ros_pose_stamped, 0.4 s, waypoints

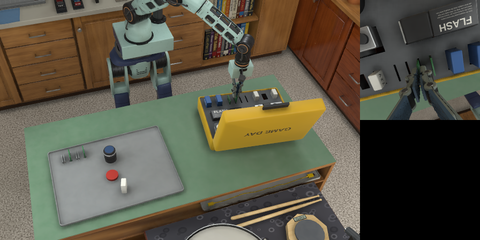R 510 331 996, 0 -1 -100, -14 -99 1, 2. Base. Camera 1693 -384 2294, -63 24 -74, 33 94 2
pose: {position: {x: 0.5099, y: 0.3314, z: 0.9957}, orientation: {x: 0.998, y: -0.070, z: -0.001, w: 0.004}}
gripper: {position: 0.0024}
base: {forward: 0.0000, left: 0.0000, turn_left: 0.000}

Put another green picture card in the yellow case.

pose: {position: {x: 0.5099, y: 0.3307, z: 0.9769}, orientation: {x: 0.998, y: -0.070, z: -0.002, w: 0.005}}
gripper: {position: 0.0000}
base: {forward: 0.0000, left: -0.0002, turn_left: 0.000}
